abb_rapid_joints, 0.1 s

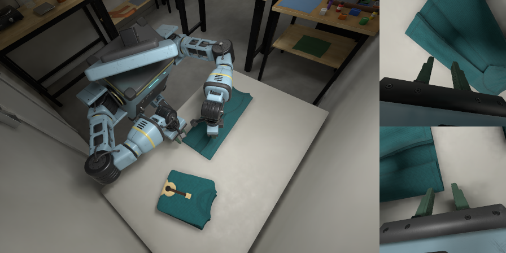R joints 131 38 -99 131 86 -80 94, 399 -114 900, 15 6 -99, 0 -100 -6, 37. L joints 131 7 -98 80 100 -89 -77, 528 -5 929, 0 5 -100, -52 85 4, 38. Torso joints 365. Base. Camera 774 -347 1726, -40 32 -86, 78 61 -13
T_ROB_R: MoveAbsJ [130.7,37.6,-99.3,130.8,85.5,-79.7,94.1], vmax, fine, tool0;
T_ROB_R: g_MoveTo 37.2;
T_ROB_L: MoveAbsJ [130.7,7.2,-97.7,79.6,100.3,-88.7,-77.5], vmax, fine, tool0;
T_ROB_L: g_MoveTo 37.6;
Set_torso [365.1];
Set_base [0.0,0.0,0.0];

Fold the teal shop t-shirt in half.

T_ROB_R: MoveAbsJ [129.8,37.1,-99.5,130.5,84.8,-79.1,94.5], vmax, fine, tool0;
T_ROB_L: MoveAbsJ [129.2,3.5,-97.5,75.2,99.2,-88.9,-84.9], vmax, fine, tool0;
T_ROB_L: g_MoveTo 38.4;
